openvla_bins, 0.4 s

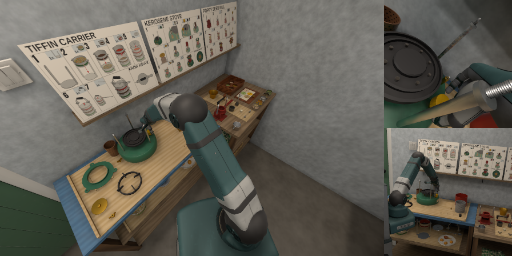R -271 12 867, 3 63 77, -68 -55 48, 28, tips 15 17 124, 15 77 125, 6 43 75. Base. Camera 773, 0 -66 -75

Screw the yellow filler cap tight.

128 131 132 128 128 128 73 128 130 128 128 126 128 128 128 128 128 128 128
